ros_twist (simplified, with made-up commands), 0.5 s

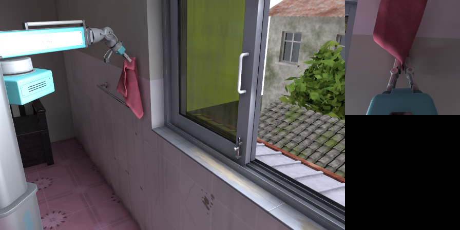R 608 -262 1297, 54 -40 -74, 59 81 0, 4. Camera -899 -886 1555, 91 23 -34, 24 -97 -1

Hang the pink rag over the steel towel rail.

twist: {linear: {x: 0.125, y: 0.126, z: 0.095}, angular: {x: -0.33, y: -0.52, z: 0.12}}
gripper: {position: 0.000}
